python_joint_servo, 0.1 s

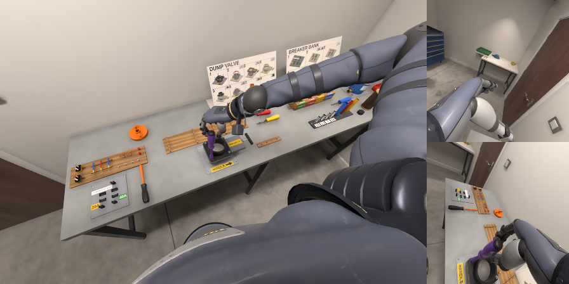R joints 107 59 -132 126 55 -24 39, 438 -154 1127, 1 10 -100, 68 73 8, 20, tips 16 29 124, 23 66 125, 6 63 125, -11 43 56, -22 42 51. L joints -2 139 22 138 -97 102 14, 397 404 1463, 74 40 -54, 48 -88 0, 96, tips 15 12 123, 21 -106 124, 4 -106 125, -13 -107 122, -28 -104 102. Torso joints 918. Base. Head -22 57. Camera 114 -26 1616, 50 -21 -84, -38 -92 0
right.servo_j([1.861, 1.036, -2.307, 2.201, 0.963, -0.420, 0.686])
right.gripper.move(0.020)
right.move_thumb(0.016, 0.029, 0.124)
right.move_index(0.023, 0.066, 0.125)
right.move_middle(0.006, 0.063, 0.125)
right.move_ring(-0.011, 0.043, 0.056)
right.move_little(-0.022, 0.042, 0.051)
left.servo_j([-0.027, 2.427, 0.384, 2.415, -1.691, 1.786, 0.249])
left.gripper.move(0.096)
left.move_thumb(0.015, 0.012, 0.123)
left.move_index(0.021, -0.106, 0.124)
left.move_middle(0.004, -0.106, 0.125)
left.move_ring(-0.013, -0.107, 0.122)
left.move_little(-0.028, -0.104, 0.102)
torso.move(0.918)
base.move(0.000, 0.000, 0.000)
head.move(-0.390, 1.000)

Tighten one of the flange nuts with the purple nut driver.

right.servo_j([1.717, 1.075, -2.161, 2.254, 0.747, -0.586, 0.963])
right.gripper.move(0.006)
right.move_thumb(0.021, 0.056, 0.114)
right.move_index(0.020, 0.045, 0.118)
right.move_middle(0.006, 0.055, 0.122)
right.move_ring(-0.010, 0.043, 0.057)
left.servo_j([-0.032, 2.431, 0.388, 2.411, -1.689, 1.786, 0.249])
head.move(-0.388, 0.998)
